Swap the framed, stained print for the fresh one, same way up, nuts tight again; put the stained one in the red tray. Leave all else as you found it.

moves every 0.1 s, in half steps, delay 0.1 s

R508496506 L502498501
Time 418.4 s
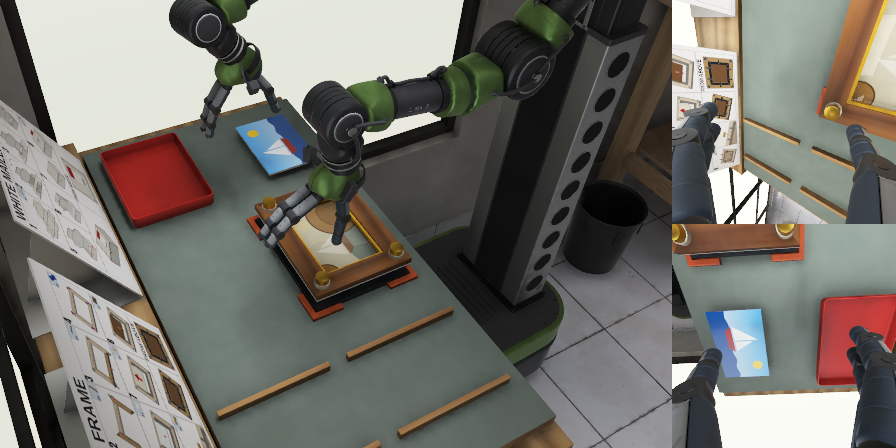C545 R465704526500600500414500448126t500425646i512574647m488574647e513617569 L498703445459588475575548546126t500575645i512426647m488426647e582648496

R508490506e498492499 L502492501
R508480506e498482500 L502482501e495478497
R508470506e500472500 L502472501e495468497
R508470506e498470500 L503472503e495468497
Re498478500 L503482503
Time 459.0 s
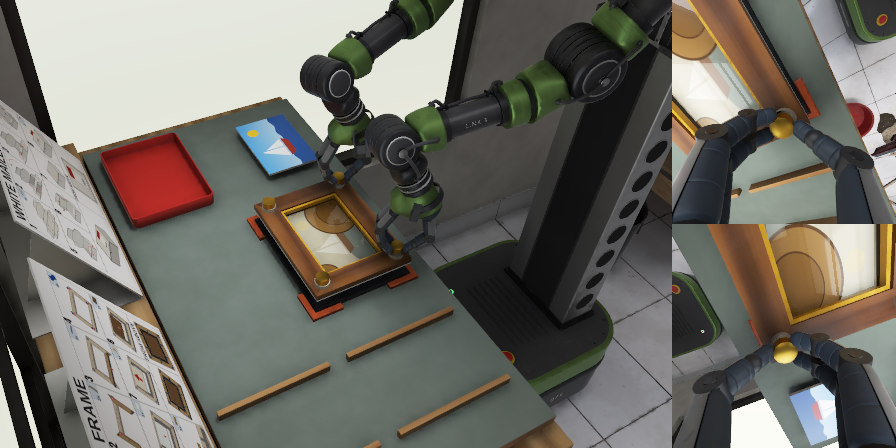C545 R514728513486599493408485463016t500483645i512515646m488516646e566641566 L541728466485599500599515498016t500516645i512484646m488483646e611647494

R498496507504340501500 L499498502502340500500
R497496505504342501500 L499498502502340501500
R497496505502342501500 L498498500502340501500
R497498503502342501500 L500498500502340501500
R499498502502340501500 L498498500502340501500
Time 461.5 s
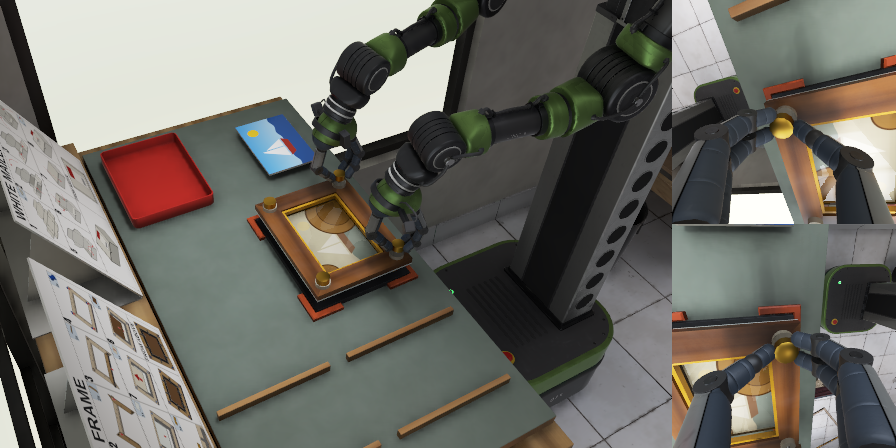C545 R513726513511599507584486552016t500484644i512516646m488517646e583657580 L540726465514599502402514485016t500517645i512484646m488483647e630659499

R460494580494512508500 L544494426498502511500
R459530586494512510500 L547530423499502513500
R466566572496510507500 L540566435498502511500
R480592546 L525592461
R489596523 L513596478
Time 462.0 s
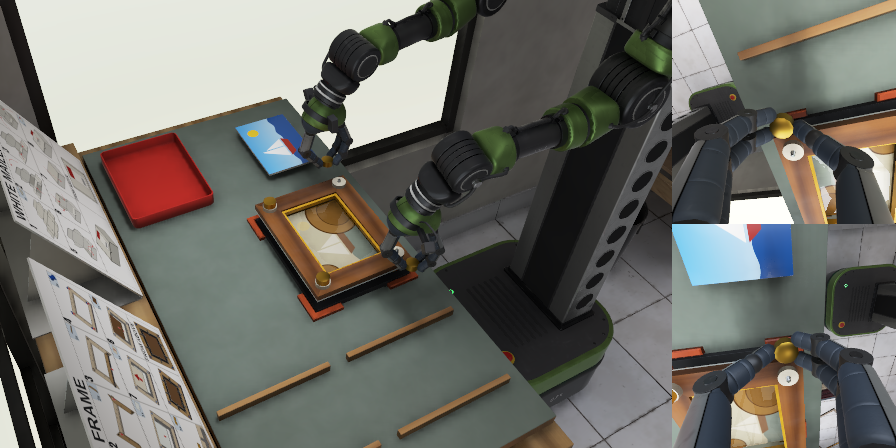C545 R507731526507600504588492547016t500484644i512516646m488517646e584660587 L547731453508600502401508487016t500517645i512484646m488483647e635661496

R496576509500502502500 L504574493t500492497m500508497
R499550504 L504548499t500491497i500506498
R503524503 L502522501t500490496i500507497m500509497
Lt500493498i500505498m500506498
hold
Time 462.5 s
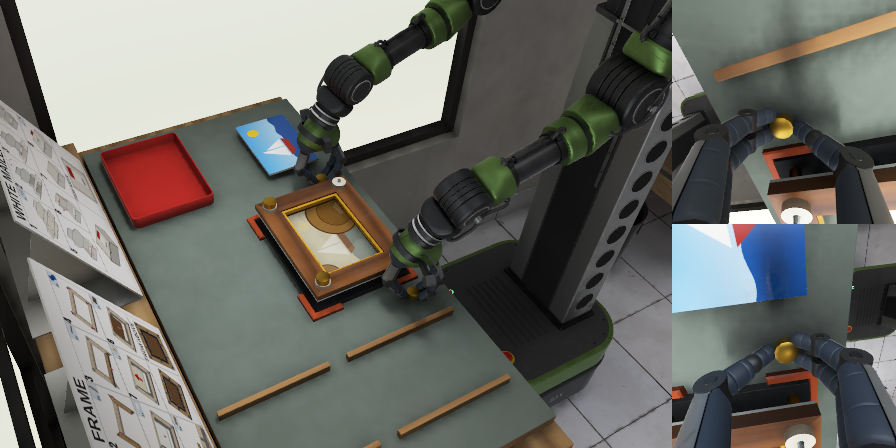C545 R505743528507600504589492546016t500484644i512516646m488517646e582659585 L548743451507600501401507487016t500516645i512484646m488483646e633660494

Lt500494498
hold
hold
hold
Rt500506498i500494498m500494498 Lt500495498i500503499m500505498
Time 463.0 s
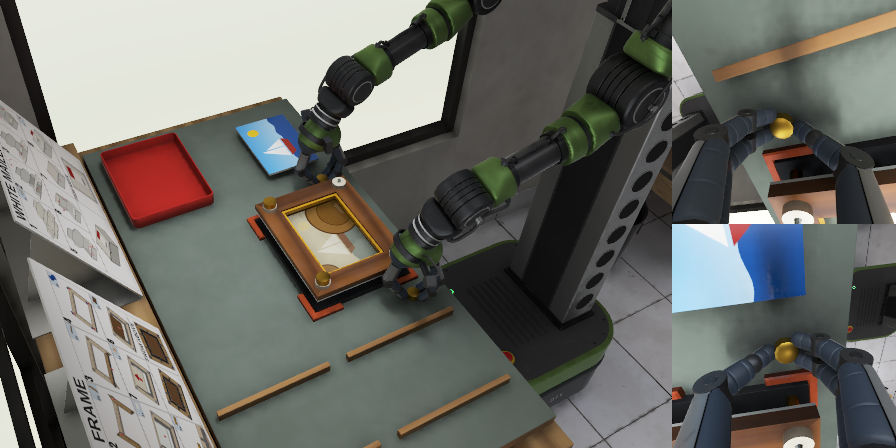C545 R506743528506600504589493546015t500484644i512516646m488517646e582659585 L548743451507600501401507487016t500517645i512484646m488483646e633660494

Rt500502499i500498499m500498499 Lt500498500i500501500m500502500
R500496502t500499500i500501500m500501500 L502496501t500501500i500499500m500499500
R500492502t500498500i500502500m500502500 L502492501t500502500i500498500m500498500
R500476502t500497500i500503500m500503500 L502476501t500504500i500497500m500497500
R502454501t500496500i500504500m500504500 L500454502t500504500i500496500m500496500
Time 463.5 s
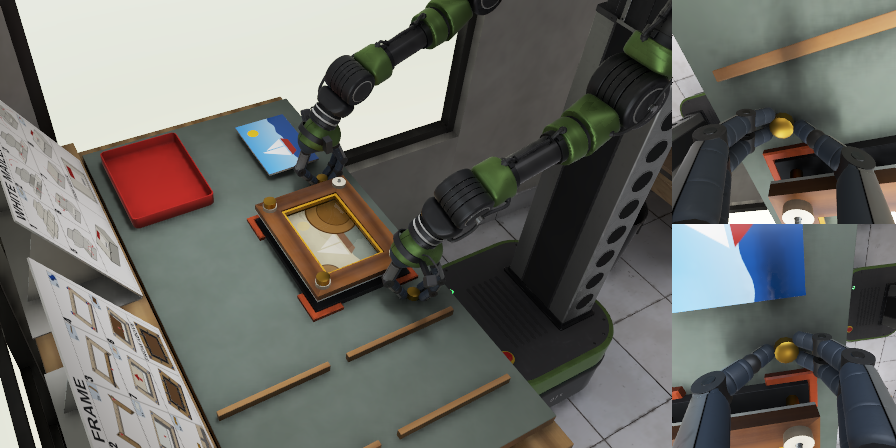C545 R505743528507600504589492546020t500482645i512518646m488519647e582659585 L548743451507600501401507487020t500519645i512482646m488481647e633660494

R502424501498506500500t500492500i500507500m500507500 L500422502500506500500t500508500i500492500m500493500
R503402503498516500500t500493501 L499402506500516500500i500494500
R501404504500542500500i500505500m500504500 L499406513498544500500
R499422506500572500500 L495424520498576500500i500498500
R500452508498602499500 L490452527498606500500
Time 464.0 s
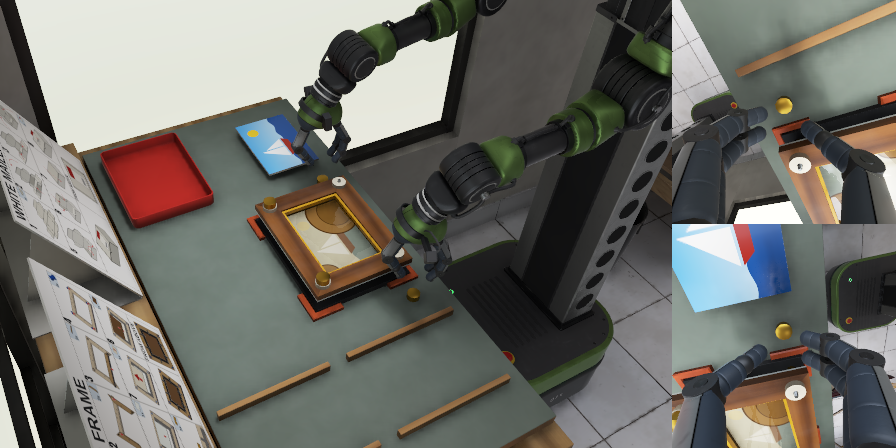C545 R505728529507600502594493534035t500474645i512525646m488526647e585660587 L548728452507600500400507500035t500527646i512475646m488474647e636661496

R498474509496624501500 L485474530496626501500
R496488509493636504500 L483488533493636504500
R496492509489640505500 L484494535491642506500
R497494511485642506500 L484494537488642509500
R497494513481642507500 L484494537484642512500
